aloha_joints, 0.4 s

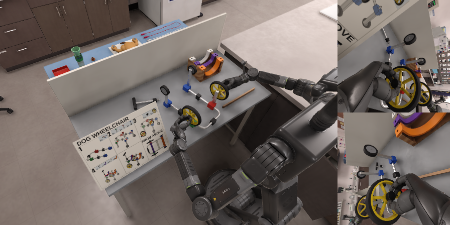R joints 48 43 -60 77 128 -45 45, 525 -104 160, -21 98 0, 76 16 -63, 20, tips 15 28 124, 24 64 125, 6 63 125, -10 41 58, -21 41 52. L joints -1 48 -7 104 102 -36 58, 455 228 162, 20 -98 0, -84 -17 51, 20, tips 15 -29 124, 24 -64 125, 6 -63 125, -9 -41 57, -21 -40 52. Torso joints 390. Base. Camera -42 749 1179, 47 -36 -81, -57 -82 3
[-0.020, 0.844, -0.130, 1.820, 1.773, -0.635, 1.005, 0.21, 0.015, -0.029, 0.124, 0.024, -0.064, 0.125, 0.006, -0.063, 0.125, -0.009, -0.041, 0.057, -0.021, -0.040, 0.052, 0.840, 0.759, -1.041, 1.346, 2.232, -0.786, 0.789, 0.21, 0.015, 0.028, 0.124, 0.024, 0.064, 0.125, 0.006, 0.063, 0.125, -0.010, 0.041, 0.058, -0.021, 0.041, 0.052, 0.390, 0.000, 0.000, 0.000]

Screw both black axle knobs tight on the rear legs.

[-0.041, 0.418, 0.153, 1.650, 2.026, -0.833, -0.071, 0.06, 0.017, -0.042, 0.120, 0.023, -0.057, 0.123, 0.006, -0.057, 0.123, -0.010, -0.042, 0.057, -0.022, -0.042, 0.051, 1.068, 0.720, -1.247, 1.226, 2.196, -1.055, 1.308, 0.06, 0.016, 0.043, 0.120, 0.022, 0.056, 0.123, 0.006, 0.056, 0.123, -0.011, 0.043, 0.056, -0.021, 0.042, 0.051, 0.390, 0.000, 0.000, 0.000]
